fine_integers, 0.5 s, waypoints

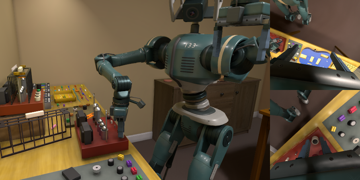R 400 -26 63, 0 0 -100, 60 80 0, 33. L 252 332 408, 0 0 -100, 0 100 0, 110. Base. Camera 767 612 437, -54 -80 -25, -83 56 2
39969,-2617,6313,-9981,-29750,21,3337,25229,33190,40838,-26,31400,-9,11000,0,0,0

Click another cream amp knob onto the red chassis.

39116,-14248,17042,-15353,-27358,86,3337,25217,33191,40837,-26,31398,-11,11000,-2,2,-4
